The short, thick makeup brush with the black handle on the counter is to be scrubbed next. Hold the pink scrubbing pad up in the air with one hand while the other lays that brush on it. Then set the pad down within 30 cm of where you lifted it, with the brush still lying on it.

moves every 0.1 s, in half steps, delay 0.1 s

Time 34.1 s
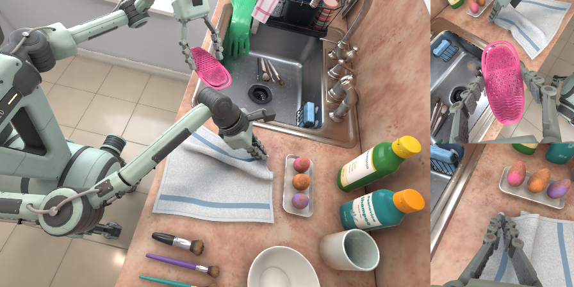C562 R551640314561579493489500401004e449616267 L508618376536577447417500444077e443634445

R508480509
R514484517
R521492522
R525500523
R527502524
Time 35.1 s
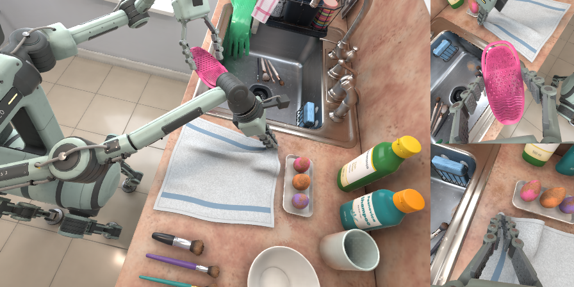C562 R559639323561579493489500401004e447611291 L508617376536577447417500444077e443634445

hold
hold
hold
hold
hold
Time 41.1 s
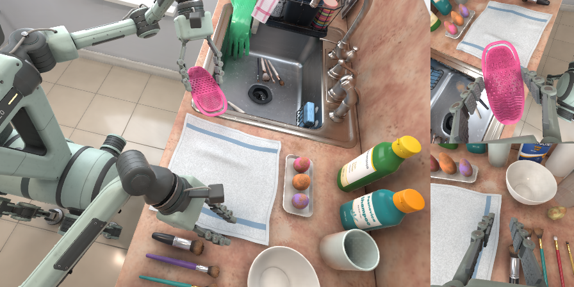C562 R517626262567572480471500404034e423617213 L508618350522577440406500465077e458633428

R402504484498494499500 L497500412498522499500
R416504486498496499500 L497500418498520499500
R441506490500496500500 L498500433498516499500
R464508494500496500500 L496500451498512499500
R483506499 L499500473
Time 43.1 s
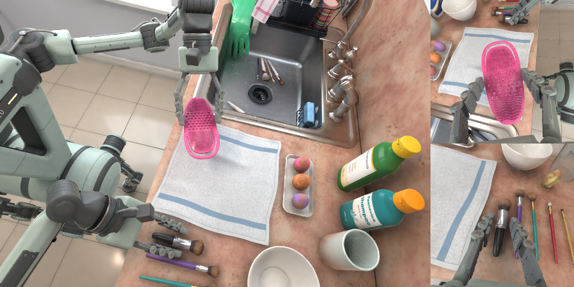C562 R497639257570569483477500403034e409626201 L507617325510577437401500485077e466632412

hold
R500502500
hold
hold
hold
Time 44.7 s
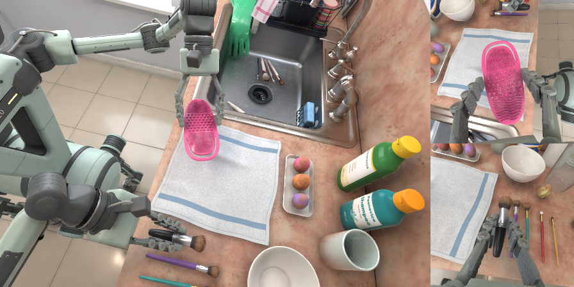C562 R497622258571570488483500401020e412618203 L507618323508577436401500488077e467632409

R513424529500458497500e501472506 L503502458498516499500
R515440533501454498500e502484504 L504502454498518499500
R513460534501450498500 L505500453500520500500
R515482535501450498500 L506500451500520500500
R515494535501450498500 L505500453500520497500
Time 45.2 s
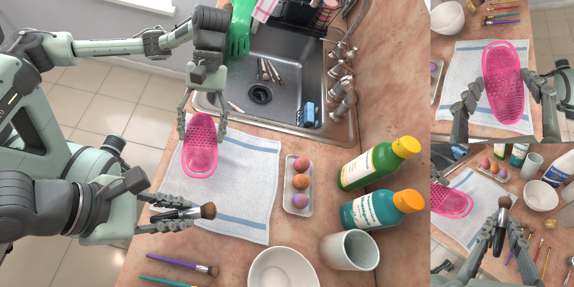C562 R501606267569570519526500403020e414615205 L508618311496577436400499505077e470629397

R515498535500450500500 L507500454500518497500
R513502534498450499500 L507498454500518500500
R513502534501452498500 L505500453500518500500
R512500533500452500500 L505500460498516499500
R511500534500450500500 L503500468498512499500
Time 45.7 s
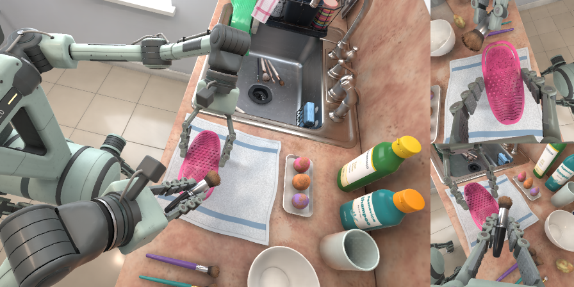C562 R504605276555569546564500423020e419618209 L510619299485577438403499522077e472625384

R512504536500450500500 L502500478500508500500
R512506533498454499500 L503500487500504500500
R510510529500460497500
R508514525501468498500 L500498500
R506516515500478500500
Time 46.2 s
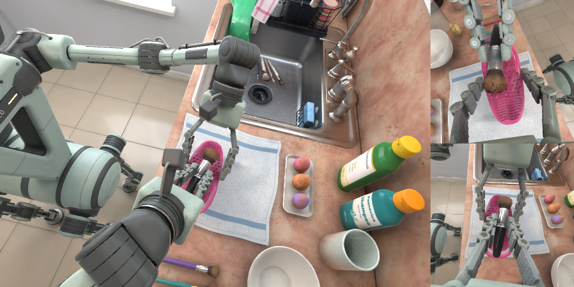C562 R507607285528569567592500462020e431619220 L510619294481576438404500529077e471622378

R504516508498488499500
R500510503500494500500
R499504502
hold
hold
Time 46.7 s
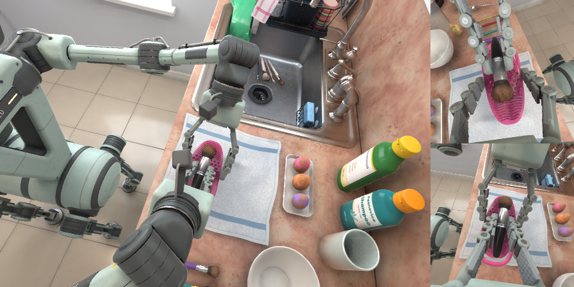C562 R508610287521569569595500470020e432620222 L510618294481576438404500529077e471622378

hold
R500502500
R500506500
R500512500
R500516500
R500520500
R500520500
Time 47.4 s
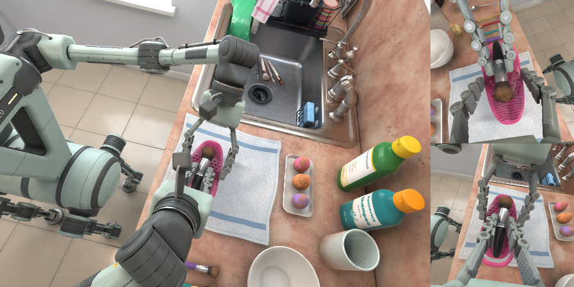C562 R508613287522569569595500470020e432623221 L510618294481576438404500529077e471622378

R501514498
R501506498500500500522
hold
hold
hold
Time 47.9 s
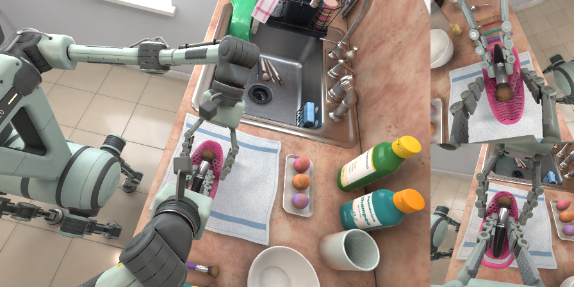C562 R508615287522569569595500470020e431624220 L510619294481577438404500529077e471622378

hold
hold
hold
hold
R498498499
R497492495
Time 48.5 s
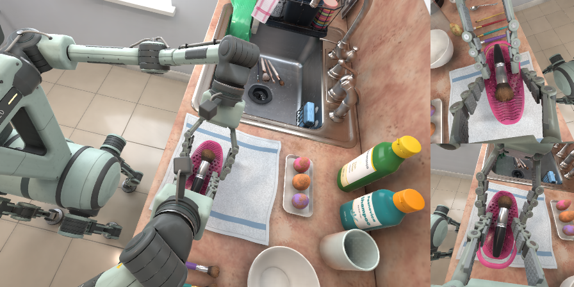C562 R508615287522569569595500470042e431624220 L510618294481576438404500529077e471622378

R494480485
R492468475
R487458466
R485456459 L500502500
R480464455 L500508500
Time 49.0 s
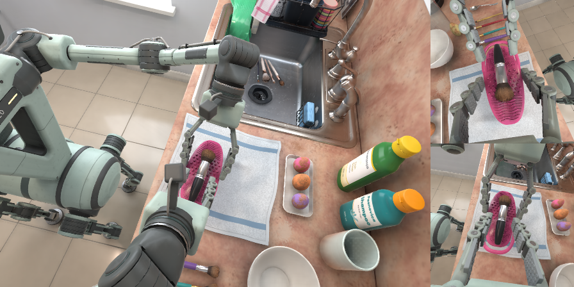C562 R506607281522569569595500470042e430620219 L510619294481576438404500529077e471622378

R475476451 L500518500
R471488448 L500532500
R468498448 L500546500e502530517
R469500449 L500556500500502500500e502532517
R471500453 L500556500
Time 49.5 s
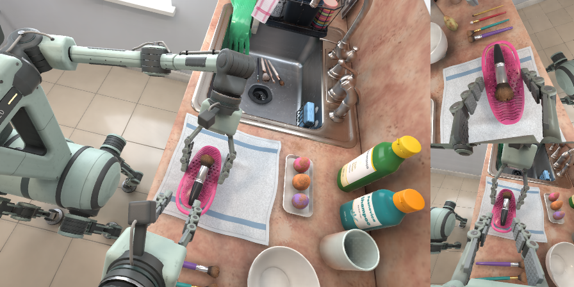C562 R497603265522569569595500470042e423619212 L510629294481577439404500530077e472629381

R478500464 L500550500
R485500477 L500540500
R492500491 L500530503
R497500497 L500520503
L500514500
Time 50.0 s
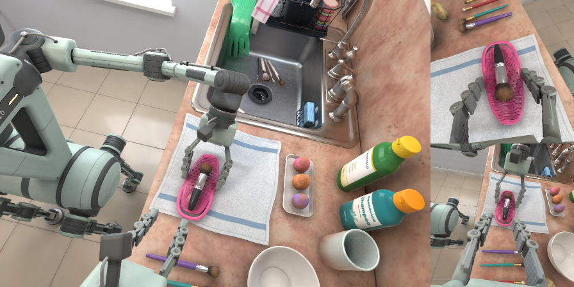C562 R494603260522569569595500470042e420620209 L510639294481577439405500530077e471636384

L498510499
L500506500
L500504500500500500522
L500502500
hold
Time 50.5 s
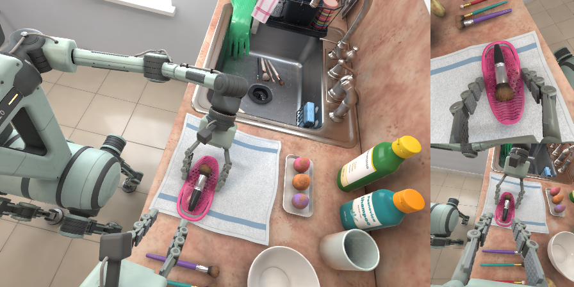C562 R494603260522569569595500470042e420619209 L510641294481576438405500530077e471637384

hold
hold
hold
hold
hold
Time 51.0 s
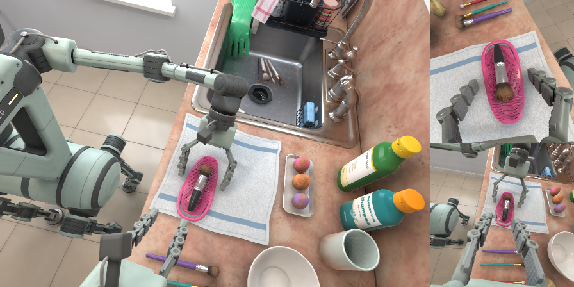C562 R494603260522569569595500470042e420619209 L510641294481577439405500530100e471637384

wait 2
L500496500
L502490501
L502474510
L504456521
L508440540
L511432556
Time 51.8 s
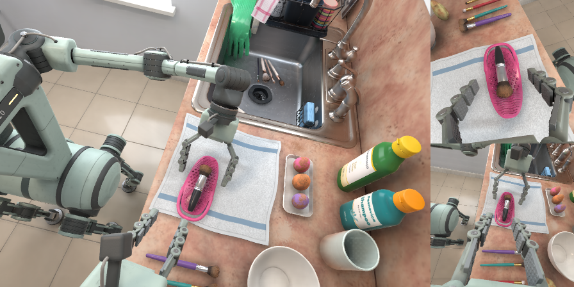C562 R494603260522569569595500470042e420619209 L511634297481576439405500530100e472632385

L513436560
L510448554
L506468536
L503486518
L502496507
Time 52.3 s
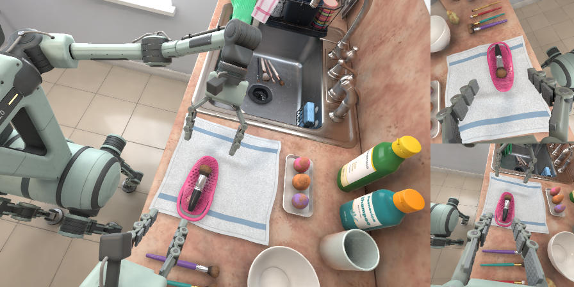C562 R494603260522569569595500470042e420620209 L514620311481576438405500530100e471625389

hold
hold
hold
hold
hold
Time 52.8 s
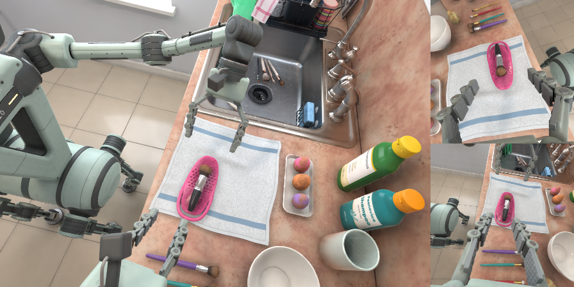C562 R494603260522569569595500470042e420619209 L514620311481576439405500530100e471625389

hold
hold
hold
hold
hold
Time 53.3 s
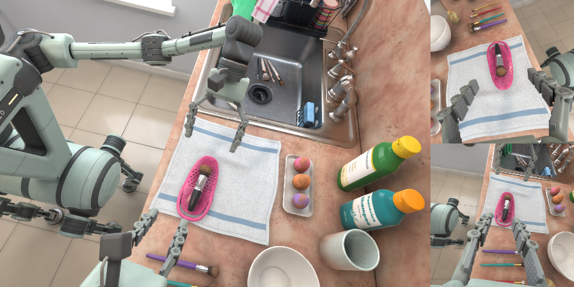C562 R494603260522569569595500470042e420619209 L514620311481577439405500530100e471625389

done
